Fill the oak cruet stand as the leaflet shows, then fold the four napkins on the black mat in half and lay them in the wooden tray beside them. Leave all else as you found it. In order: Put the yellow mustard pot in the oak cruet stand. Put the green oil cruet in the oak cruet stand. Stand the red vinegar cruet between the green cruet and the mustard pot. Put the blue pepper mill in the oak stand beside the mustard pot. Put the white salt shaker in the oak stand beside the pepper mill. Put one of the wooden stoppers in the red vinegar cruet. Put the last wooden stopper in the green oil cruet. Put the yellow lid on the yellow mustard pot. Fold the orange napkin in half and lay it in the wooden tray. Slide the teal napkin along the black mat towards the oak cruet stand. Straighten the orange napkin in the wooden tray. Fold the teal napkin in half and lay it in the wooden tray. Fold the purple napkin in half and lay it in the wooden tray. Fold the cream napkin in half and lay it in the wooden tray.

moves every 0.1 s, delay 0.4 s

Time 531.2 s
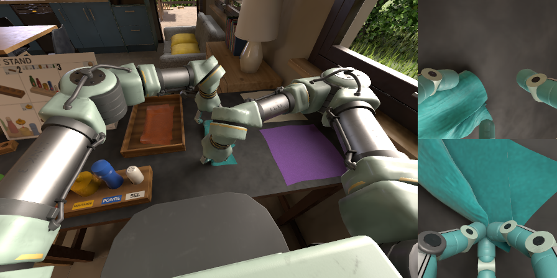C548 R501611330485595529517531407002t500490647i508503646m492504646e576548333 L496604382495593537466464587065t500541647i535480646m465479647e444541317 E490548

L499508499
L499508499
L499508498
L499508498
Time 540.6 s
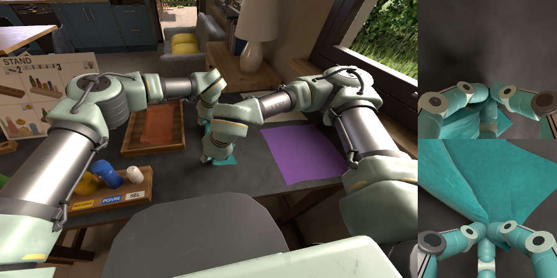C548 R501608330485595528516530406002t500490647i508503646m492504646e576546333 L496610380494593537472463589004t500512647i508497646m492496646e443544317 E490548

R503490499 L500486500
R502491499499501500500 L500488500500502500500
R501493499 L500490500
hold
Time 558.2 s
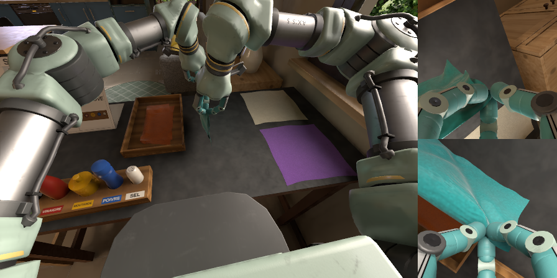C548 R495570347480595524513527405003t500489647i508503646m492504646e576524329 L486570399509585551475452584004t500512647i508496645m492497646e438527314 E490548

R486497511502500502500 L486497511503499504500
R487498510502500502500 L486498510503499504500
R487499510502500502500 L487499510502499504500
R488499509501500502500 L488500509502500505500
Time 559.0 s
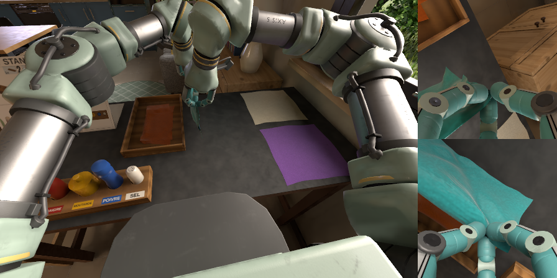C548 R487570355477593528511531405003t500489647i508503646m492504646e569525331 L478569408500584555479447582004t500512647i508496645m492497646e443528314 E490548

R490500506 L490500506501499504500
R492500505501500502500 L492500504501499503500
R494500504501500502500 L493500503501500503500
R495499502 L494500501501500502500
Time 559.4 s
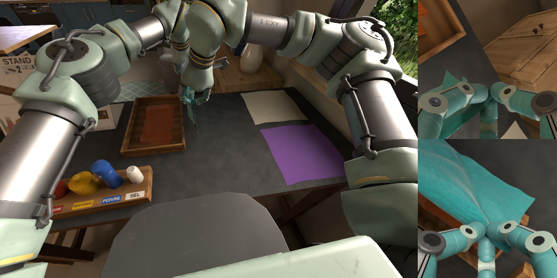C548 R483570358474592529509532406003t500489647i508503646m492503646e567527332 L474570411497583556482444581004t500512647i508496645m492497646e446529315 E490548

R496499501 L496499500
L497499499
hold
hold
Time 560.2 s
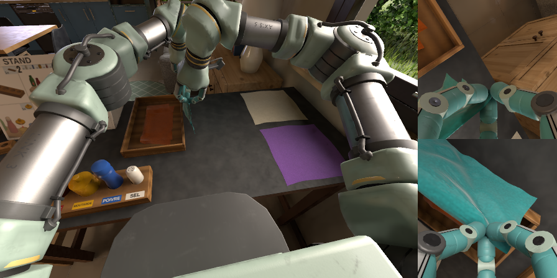C548 R481570361472591530508533406003t500489647i508503646m492503646e566528333 L472570414493582557484443581004t500512647i508496646m492497646e450531315 E490548

hold
hold
R503499497 L502499495
R507498495500500499500 L506499494500500499500
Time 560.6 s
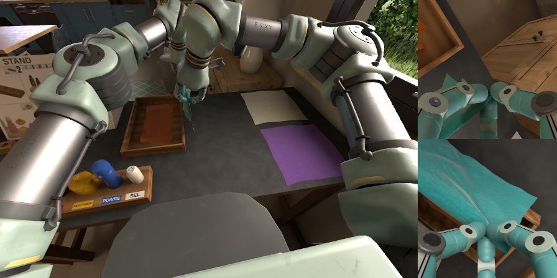C548 R481570360472591530508533406003t500489647i508503646m492503646e565528333 L472570414493582557484443581004t500512647i508496646m492497646e450531315 E490548

R515498492499500498500 L513498491499500498500
R522498489498499497500 L521498488498500497500
R529499486498499496500 L529498484498500496500
R534498484498499495500 L534499482497500495500
R536498482498499494500 L536499481497501494500
R537498481497500494500 L536499481497501494500
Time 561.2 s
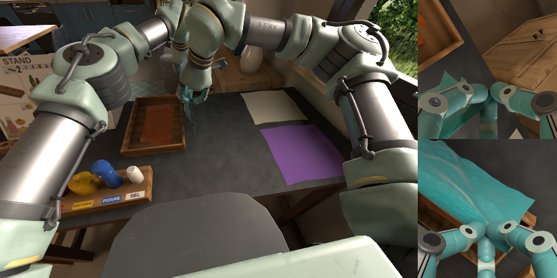C548 R484570359473592529509532406003t500489647i508503646m492503646e569527332 L475570412495583556483444581004t500512647i508496646m492496646e450530315 E490548

R536499481497500494500 L535499480497501494500
R535500480497500494500 L534500480496500495500
R533501480498499495500 L532501479495501495500
R531502479498499495500 L531502479495501496500
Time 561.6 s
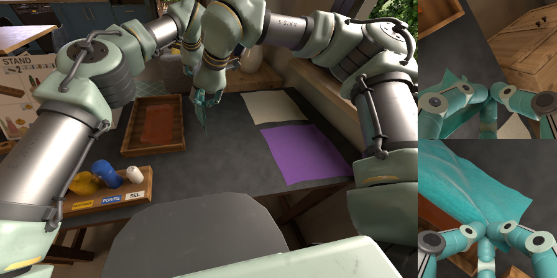C548 R496570354478594527512530405003t500489647i508503646m492503646e577526329 L487570407500585553480448583004t500512647i508496646m492496646e453529314 E490548

R530502479498500496500 L529502478495501496500
R528502478498500496500 L528503478495501497500
R528503478498500496500 L527503477495501497500
R528503478498500495500 L528503477495501497500
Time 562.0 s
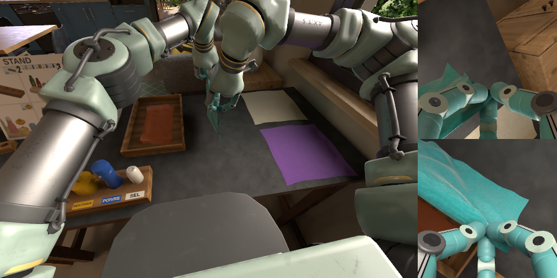C548 R507571348483596524514527405003t500489647i508503646m492503646e586524326 L498571401505587549478453585004t500512647i508496646m492496646e456528314 E490548

R529503478498500495500 L528502478495501496500
R528503478498500496500 L528503478495501496500
R527503479498500496500 L525503480495501497500
R524504481498500497500 L523504481496501497500
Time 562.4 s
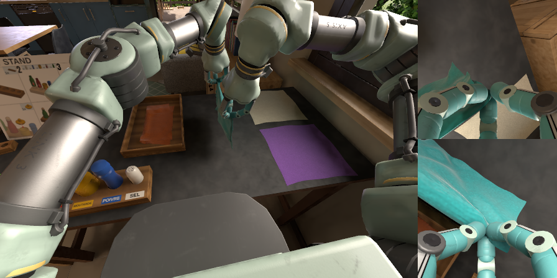C548 R517572342487597523515524404003t500489647i508503646m492503646e593524322 L508572395508589544477459588004t500512647i508496646m492496646e460528313 E490548

R519505485498500497500 L519505485496501498500
R514506489 L514507488
R510508492 L510508491
R507509494 L507509493499500499500
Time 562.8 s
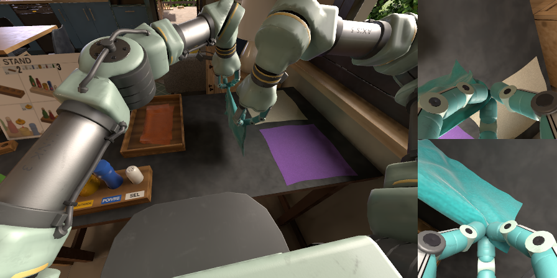C548 R526574335492597521516522404003t500489647i508503646m492503646e600524318 L517574389512591539477464590004t500512647i508496646m492496646e463528312 E490548

R506509495 L505509495
R505509495 L504509496
R505509496 L504509496
R503510496 L503509496499500500500
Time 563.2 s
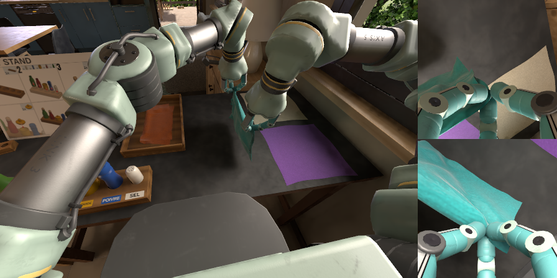C548 R530577333493598520516521403003t500489647i508503646m492503646e603526317 L521576386513592537477467591004t500512647i508496646m492496646e465529312 E490548

R500511496 L500511496499500501500
R497512496 L496512496
R493514496500500501500 L492514495499500502500
R489515496 L488516496499500502500
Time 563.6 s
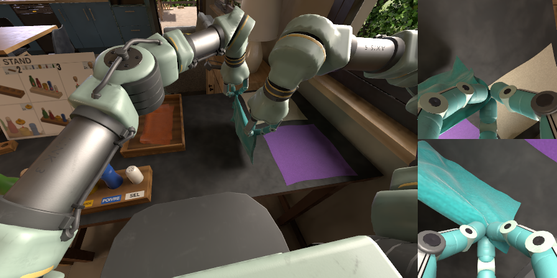C548 R532580332493598520516521403003t500489647i508503646m492503646e605528316 L523580385514592536477467592004t500512647i508496646m492496646e466531313 E490548

R486516496 L486517496499500502500
R485517496501500502500 L485517496499500502500e488514505
R485517496 L484517496499501503500
R485517495501500502500 L484517495499500503500
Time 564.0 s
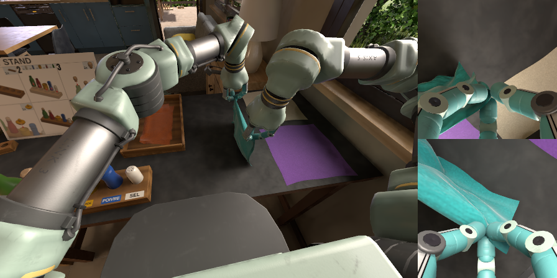C548 R531585331492598520516521403003t500489647i508503646m492503646e604531317 L521584384512593535477468592004t500512647i508496646m492496646e464533314 E490548

R484517495500500502500 L484516496499500503500
R483516495500500502500 L483516496499500504500
R482515496500500502500 L482515496498500504500
R481514496500500502500 L481514495498500505500
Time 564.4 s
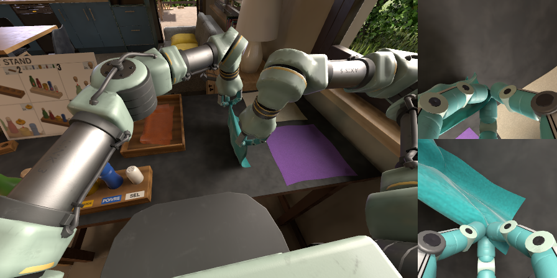C548 R526591330491597520515522404003t500489647i508503646m492503646e601535321 L517591383509594534479469593004t500512647i508496646m492496646e459537315 E490548

R481514495500500503500 L480513495498500505500
R481514495 L481513495499500505500
R481514495500500503500 L480513495499500505500
R480513495 L480513495499500505500
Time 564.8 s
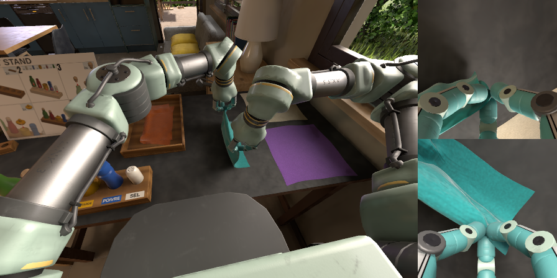C548 R521596329489597520515522404003t500489647i508503646m492503646e596539324 L511596382505595532480470593004t500512647i508496646m492496646e456539316 E490548

R480513495499500503500 L480513496498500505500
R480512495 L481513496498500505500
R481512496499500503500e487511507 L480512496498500505500
R481510496500500503500 L481510495499500506500
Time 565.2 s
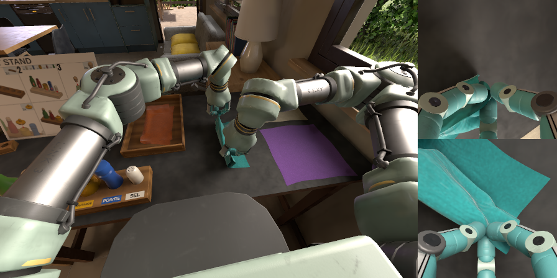C548 R515601328486597520514522404003t500489647i508503646m492503646e591543327 L505601381500595531482470594004t500512647i508496646m492496646e452540316 E490548

R481509496500500503500 L481508495499500506500
R480508495500500503500 L481508495499500506500
R480508495 L480507496498500506500
R480507495500500503500 L480506496498500506500
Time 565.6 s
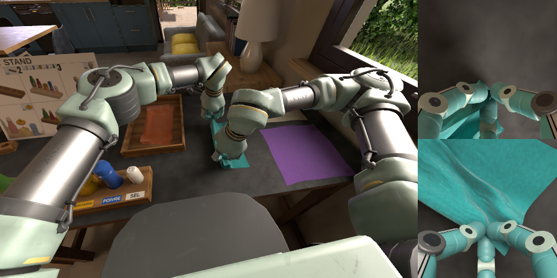C548 R508606327483597519514522403003t500489647i508503646m492503646e586546330 L499605380494596529483471594004t500512647i508496646m492496646e449541317 E490548

R480507495 L480506496498500506500
R481506495499500503500 L481506496498500507500
R482505496 L482506496499500506500
R484505496499500502500 L484505496499500505500
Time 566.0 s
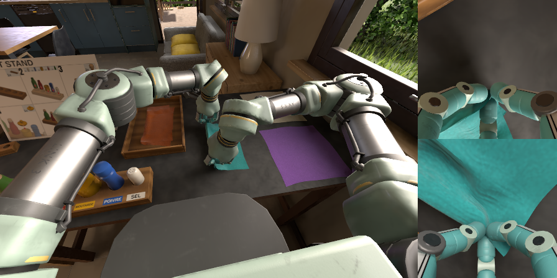C548 R502610326480596519513522403003t500489647i508503646m492503646e581551332 L493610379488596527486471595004t500512647i508496646m492496646e447542317 E490548

R487504496500500502500 L487503496499500504500
R490502497 L491502497499500503500
L494500498
hold
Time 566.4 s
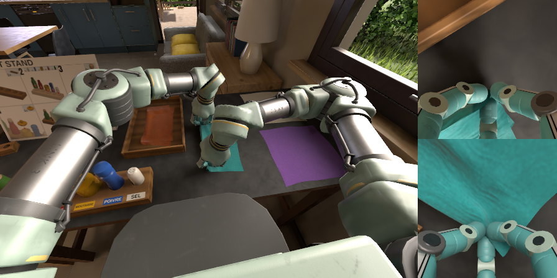C548 R496612325478596518512521403003t500489647i508503646m492503646e576554333 L487612378481595525487472595004t500512647i508496646m492496646e446542317 E490548

hold
hold
hold
Lt500507500i510494501m491493501
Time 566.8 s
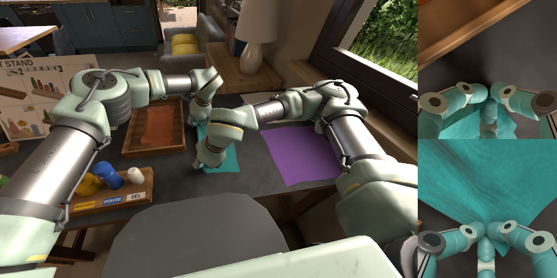C548 R494613324476595518512522403003t500489647i508503646m492503646e575555334 L485613377479595524488473596004t500512647i508496646m492496646e446542317 E490548

L499498500t500511500i516490501m485490501
L499498500500500499500i517490500m483489500
L500498500i508495500m492495500
L500498500500500498500i501500500m499500500
L499497500i497502501
L499497500m502502500
L499497500501500499500
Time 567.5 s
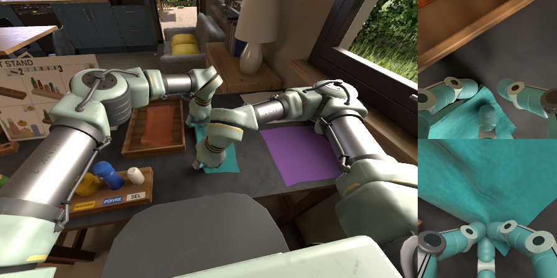C548 R494613324476595518512522403002t500490647i508503646m492503646e574555334 L485613378479595524488473595032t500522647i522487646m479487646e446542317 E490548

L499497501
L499497501501500498500
L499494500
L499491499501499497500
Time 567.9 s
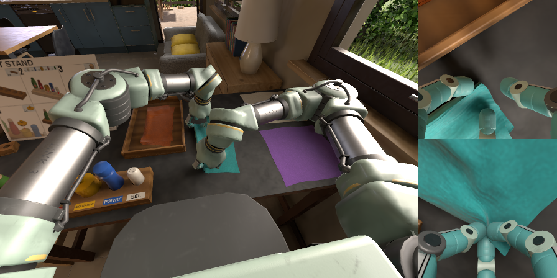C548 R494613324476595518512522403002t500490647i508503646m492503646e574555334 L485613378481595524488473595031t500523647i520488647m479488646e445542317 E490548

L499486499501498496500
L499483499502497495500
L499482499502497495500
L500482499503497495500
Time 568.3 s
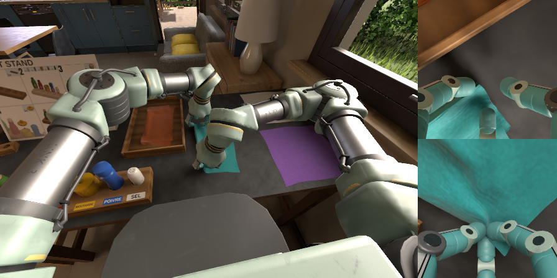C548 R494613324476595518512522403002t500490647i508503646m492503646e574555334 L485612379482595525487472595030t500523647i520489647m480489646e444542317 E490548

L504487500503496494500
L507492502503495494500
L511498504503495493500
L513501506503495493500
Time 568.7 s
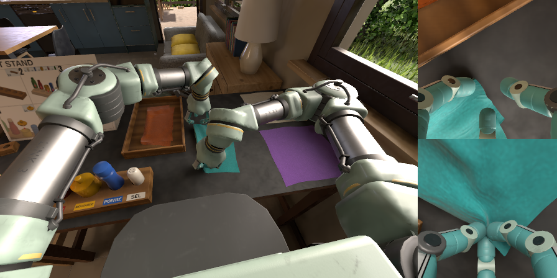C548 R494613324476595518512522403002t500490647i508503646m492503646e574555334 L485607379486595527483471594030t500523647i520489647m480489646e441539316 E490548

L514502506503494493500
L515503506503494493500
L515502505503494492500
L515503505503494492500
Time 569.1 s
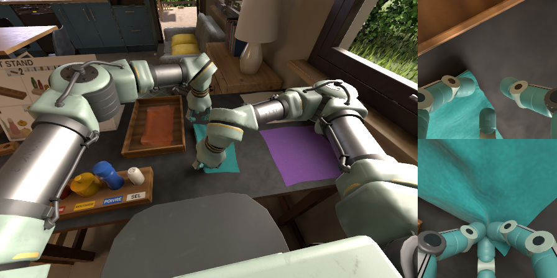C548 R494613324476595518512522403002t500490647i508503646m492503646e575555334 L488605380491595529476470592030t500523647i520489647m480489646e441540316 E490548

L515503506503494492500
L515503506503494493500
L513502505503495494500
L511501504502496494500
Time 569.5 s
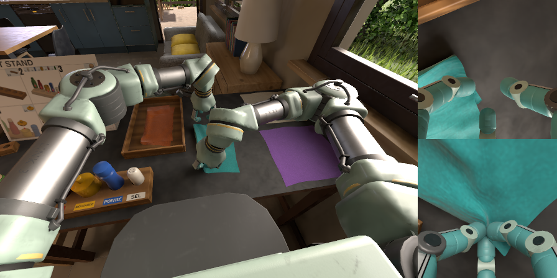C548 R494613324476595518512522403002t500490647i508503646m492503646e575555334 L493606383497595532468469589030t500523647i520489647m480489646e443543317 E490548

L507500502
hold
L500499499501499499500
hold
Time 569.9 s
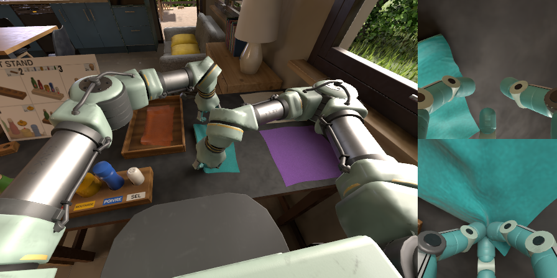C548 R494613324476595518512522403002t500490647i508503646m492503646e575555334 L498607385502594535460469586030t500523647i520489647m480489646e445546317 E490548

hold
hold
hold
L500501499
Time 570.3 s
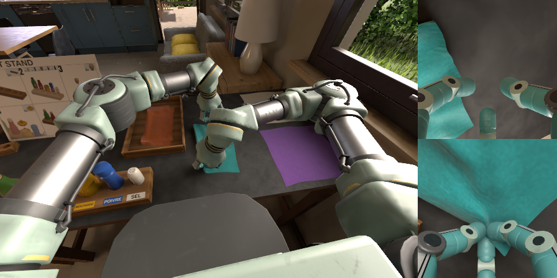C548 R494613324476595518512522403002t500490647i508503646m492503646e574555334 L499608386504593535457470585030t500523647i520489647m480489646e445547317 E490548

L501504499
L502507499
L502509499
L501510499
L501509499
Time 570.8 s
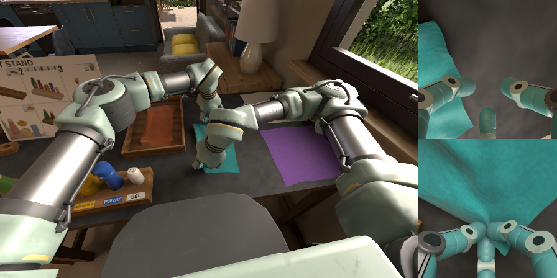C548 R494613324476595518512522403002t500490647i508503646m492503646e574555334 L499608386504593536457469585030t500523647i520489647m480489646e445547317 E490548

L501507499
L500504499
L500503498
L499502498
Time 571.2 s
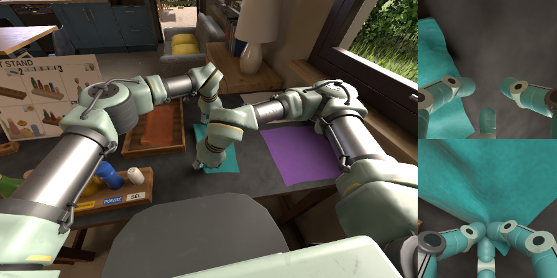C548 R494613324476595518512522403002t500490647i508503646m492503646e574555334 L500612386504593536457469585030t500523647i520489647m480489646e446549317 E490548

L499502498
L499501499
L501501499
L503500499
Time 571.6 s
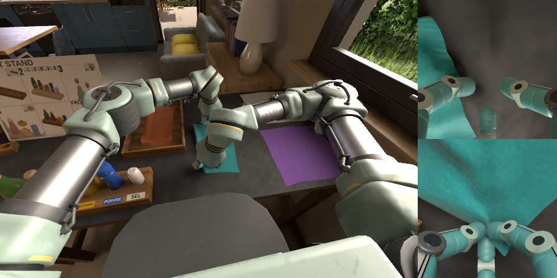C548 R494613324476595518512522403002t500490647i508503646m492503646e574555334 L500614386504593536457469585030t500523647i520489647m480489646e447550317 E490548

L507500499
L509500500
L511500500i500498499
L511500500i500498500
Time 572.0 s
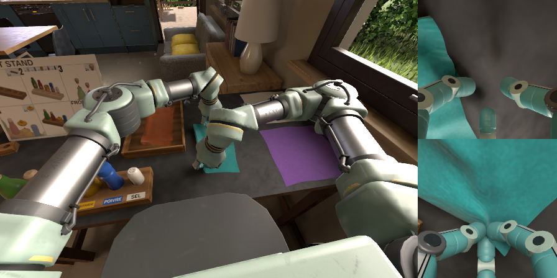C548 R494613324476595518512522403002t500490647i508503646m492503646e574555334 L501614386504593536457469585030t500523647i520489647m480489646e447551317 E490548

L511499500i500497500
L509499500
L506499500i500497501
hold
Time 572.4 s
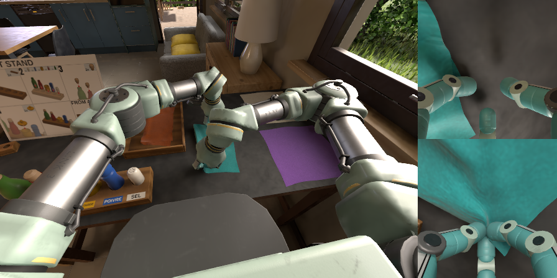C548 R494613324476595518512522403002t500490647i508503646m492503646e575555334 L504615387504593535457470585030t500523647i520490646m480489646e451551317 E490548

Li501497501
hold
Li500496501
hold
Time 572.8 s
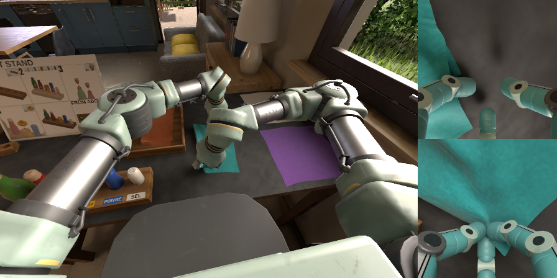C548 R494613324476595518512522403002t500490647i508503646m492503646e574555334 L506614387504593535457469585030t500523647i520490646m480489646e454552317 E490548

L499497499500501500500t500508499i508491501m493496500
L500494499500502501500t500516499i518486500m486492500
L500491499500503502500t500518500i523483500m485491500
L499488498500503502500t500512500i523485499m489493500
R499499498 L498487498500504503500i518489499
L499487498500506503500
L499489499501508504500i497504501
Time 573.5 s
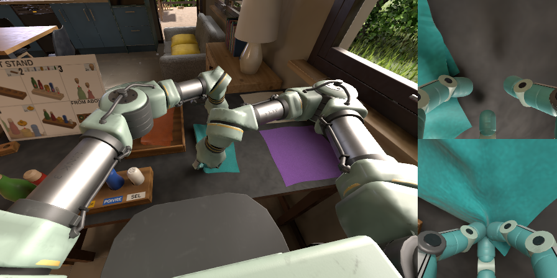C548 R494613324476595518512522403002t500490647i508503646m492503646e575555334 L507614388504593535459469586050t500534646i527483646m472484647e455551317 E490548

L500494498501509504500i491508501
L500498497501511504500
L500500496501511504500
L500500496502512505500i497502500
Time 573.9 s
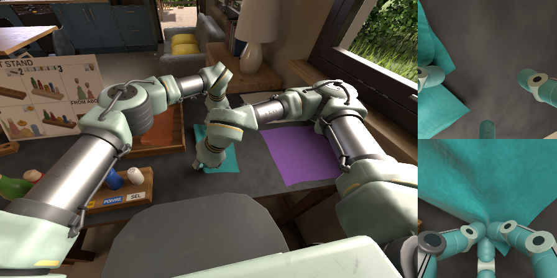C548 R494613324476595518512522403002t500490647i508503646m492503646e574555334 L507610387503594535464468588077t500542647i547470645m464479647e455548317 E490548

L500500496502512505500
L500500497502512505500
L500500497501512505500
L500501496501511505500
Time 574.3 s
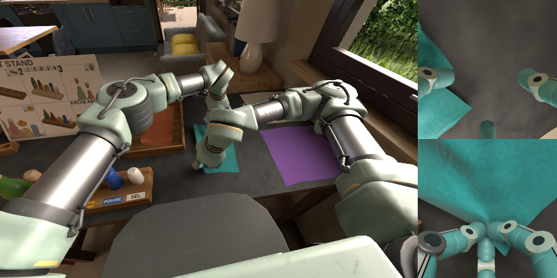C548 R494613324476595518512522403002t500490647i508503646m492503646e574555334 L507610387502593536476466591069t500542647i538478646m464479647e455547317 E490548

L500501496501511505500
L499502496501509504500
L499502498
L499503498500503501500
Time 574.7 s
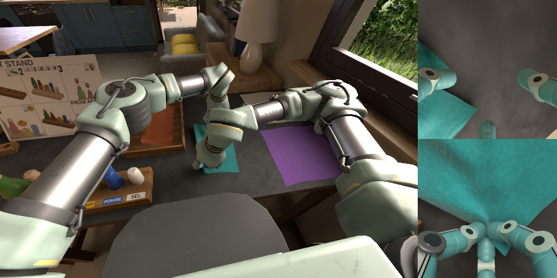C548 R494613324476595518512522403002t500490647i508503646m492503646e574555334 L507610386502593537491463593069t500542647i537478646m464479647e455547317 E490548

L499504498
L499504498
L499504498
L499504499
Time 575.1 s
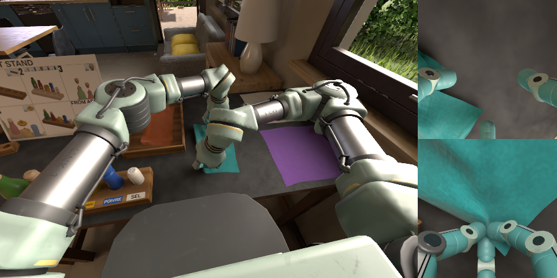C548 R494613324476595518512522403002t500490647i508503646m492503646e574555334 L507611386501593538501462593069t500542647i537478646m464479647e455547317 E490548

L499504499
hold
hold
hold
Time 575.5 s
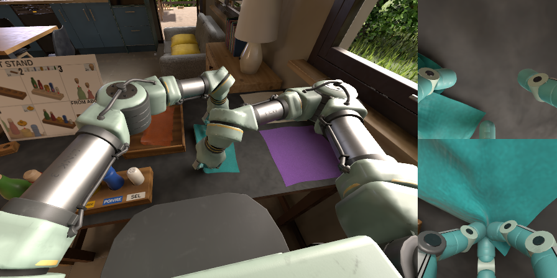C548 R494613324476595518512522403002t500490647i508503646m492503646e574555334 L507613386501593537502463593069t500542647i537478646m464479647e455548317 E490548

L499500499501500498500i500500501
L498500499501499496500
L498499499501498493500
L497498499501498491500
L497497500502497489500
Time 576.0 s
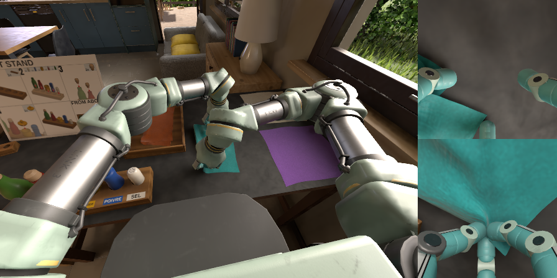C548 R494613324476595518512522403002t500490647i508503646m492503646e574555334 L507614386501593537501463593068t500542647i537479646m464479646e455549317 E490548

L496497500502497489500
L497497500502498490500
L497498500501498492500
L498498499501499494500i499500501
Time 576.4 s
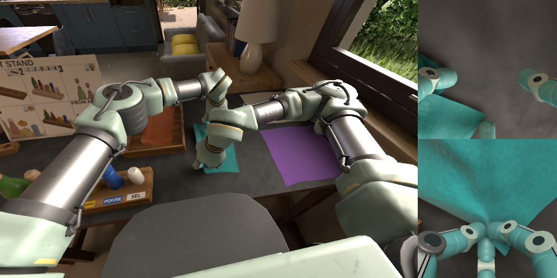C548 R494613324476595518512522403002t500490647i508503646m492503646e574555334 L507613386507592538497462592068t500542647i537479646m464479646e449550317 E490548

L499499499
hold
hold
Lt500496500i495502500m503502500
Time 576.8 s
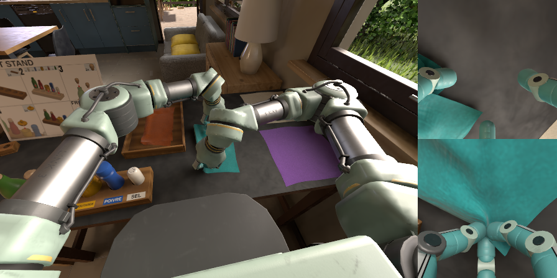C548 R494613324476595518512522403002t500490647i508503646m492503646e575555334 L506612386514591540491461592069t500542647i537479647m464479646e444551317 E490548

L500501498501501499500t500489500i490506499m509506500
L500501498501501498500t500496500i495503499m505503500
L499500497501502498500t500492498i490506497m510506497
L498499497501502497500t500489497i485508495m515508495
